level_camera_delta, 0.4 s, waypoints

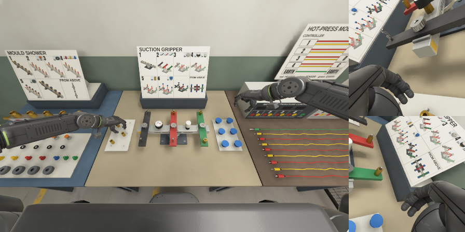R 327 422 381, 0 100 0, -64 0 76, 40, tips 13 13 105, 20 65 105, 5 66 105, -8 33 55, -18 32 50. L -305 568 344, 0 100 0, -71 1 -71, 28, tips 12 -19 105, 20 -60 105, 5 -59 105, -9 -34 55, -18 -33 50. Base. Head 0 52. Camera 646, 0 79 61, 100 0 0

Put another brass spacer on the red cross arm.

R500500500500500500501t500500500i500501500m500500500r500500499l500500500 L497515499500500500501t500500500m500500500r500500499l501500500 B500500500 E501499
